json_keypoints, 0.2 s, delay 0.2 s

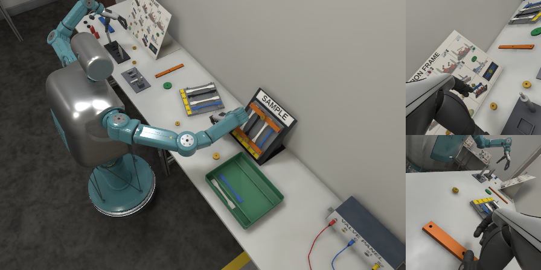R 536 -377 39, -9 3 -100, -6 100 3, 18, tips 17 24 107, 17 70 108, 6 43 74. L 428 503 172, 0 0 -100, -94 33 0, 96, tips 15 12 123, 21 -106 124, 4 -106 125. Base. Camera -35 -1043 1281, 32 45 -83, 81 -59 0
{"right": {"points": [546.8, -380.3, 158.6, 537.0, -395.7, 38.5, 534.9, -357.9, 39.8], "thumb": [17.2, 23.8, 106.5], "index": [17.3, 70.0, 107.8], "middle": [6.4, 43.2, 73.7]}, "left": {"points": [428.0, 503.1, 291.8, 373.5, 522.7, 171.7, 482.8, 483.9, 171.8], "thumb": [15.2, 12.0, 123.1], "index": [21.2, -105.7, 124.2], "middle": [4.1, -106.2, 125.3]}, "base": [0.0, 0.0, 0.000]}

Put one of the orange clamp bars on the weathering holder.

{"right": {"points": [549.5, -380.2, 124.8, 539.7, -395.8, 4.7, 537.6, -357.7, 6.0], "thumb": [16.7, 23.3, 106.6], "index": [16.8, 69.9, 107.0], "middle": [6.4, 43.2, 73.8]}, "left": {"points": [428.2, 503.0, 291.7, 373.6, 522.6, 171.7, 482.9, 483.8, 171.7]}, "base": [0.0, -0.2, 0.000]}
